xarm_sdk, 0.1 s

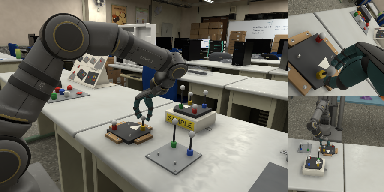R 481 29 67, 0 0 -100, -12 99 0, 27, tips 13 20 104, 17 59 105, 3 59 105. Base. Camera 34 -434 326, 67 69 -28, 72 -69 2
arm.set_servo_cartesian([480.8, 29.0, 66.5, -179.9, 0.1, -173.0])
arm.set_gripper_position(280)
arm.move_thumb(12.6, 19.8, 104.4)
arm.move_index(17.3, 58.7, 105.3)
arm.move_middle(3.3, 59.2, 105.0)
base.move(0.0, 0.0, 0.0)

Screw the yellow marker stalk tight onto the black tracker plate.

arm.set_servo_cartesian([481.4, 29.8, 66.3, -179.8, 0.0, -173.1])
arm.set_gripper_position(268)
arm.move_thumb(12.7, 22.4, 103.9)
arm.move_index(17.3, 57.2, 104.8)
arm.move_middle(3.4, 59.1, 105.0)
base.move(0.0, 0.1, 0.0)
